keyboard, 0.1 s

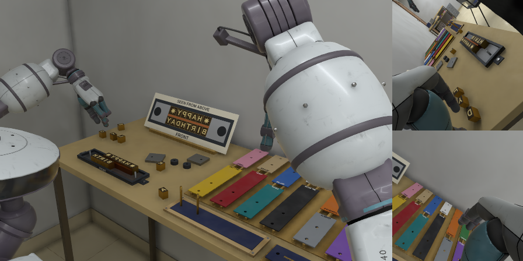R 176 275 669, 0 100 0, 64 0 77, 119, tips 21 -14 152, 30 130 154, 6 130 155. L -352 502 1309, 26 95 19, -74 7 67, 18, tips 21 -31 153, 23 -85 155, 9 -54 93. Base. Camera 562, 0 38 92, 100 -1 0

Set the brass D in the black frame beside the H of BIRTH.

L> s2 x1 thumb 0 -2 0 index 0 2 0
